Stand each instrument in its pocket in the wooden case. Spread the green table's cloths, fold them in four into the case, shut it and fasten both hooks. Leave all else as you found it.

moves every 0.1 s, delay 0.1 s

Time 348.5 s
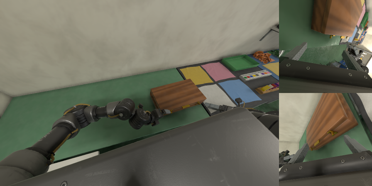C556 R614643325433546558566572519110e636590229 L529639304566569530566428521110e422606292

R508489492 L459489494493497503500
R509489492e502493495 L459489494492497503500
R509488493e502494496 L459490494492497503500
R509488493 L458490494492496503500
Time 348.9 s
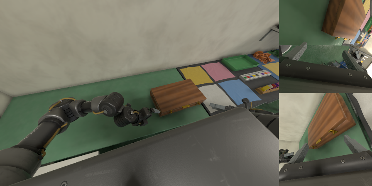C556 R618638321433546558567572519110e637586227 L512634301562574525568433531110e411597296

R508489493 L458489494492496503500
R508489493 L460489493492497503500
R508490494 L464491494492497503500e468466504
R506491494 L469492495494497502500e472466502
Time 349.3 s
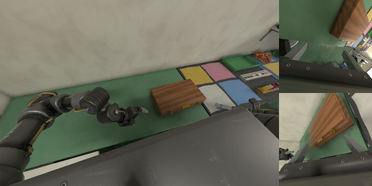C556 R622633318434546558567572519110e638583224 L495629298558579520568440541110e398587298

R505493496 L477494497495498502500
R504496497 L484496498
R502498498 L491498499498500501500
hold
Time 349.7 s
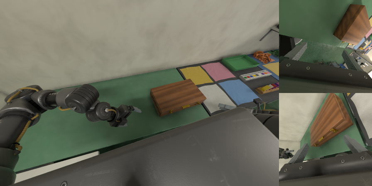C556 R624631317433547558567572519110e638580223 L486627297556581517568444546110e389577298

hold
hold
hold
hold
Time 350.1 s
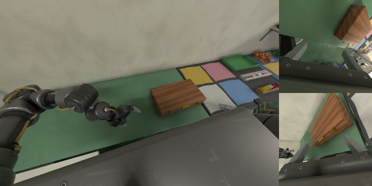C556 R624631316433546558567572519110e638580223 L486627297555582516569444547110e388577298

hold
hold
hold
hold
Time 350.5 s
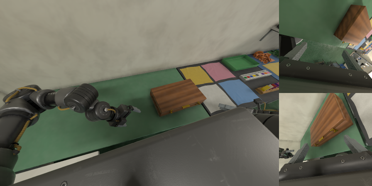C556 R624631317433546558567572519110e638580223 L486627297555582516569444547110e388577298

hold
hold
hold
hold
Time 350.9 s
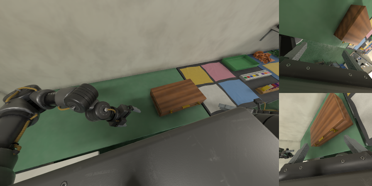C556 R624631317433546558567572519110e638580223 L486627297555582516569444547110e388577298

done
